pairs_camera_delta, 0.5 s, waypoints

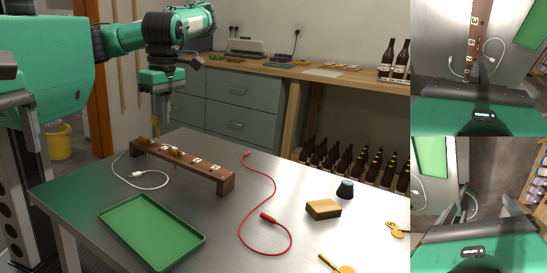R -297 34 411, -3 92 39, -39 35 -85, 110. L -103 -43 716, -4 93 36, -59 27 -76, 1. Camera 382, 3 -92 -39

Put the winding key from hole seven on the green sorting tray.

R: position x=+0 y=+0 z=+0 rotation rx=-0.1 ry=+0.0 rz=+0.0 | L: position x=+5 y=+37 z=-95 rotation rx=-20.5 ry=-17.4 rz=-1.2 grip=-1
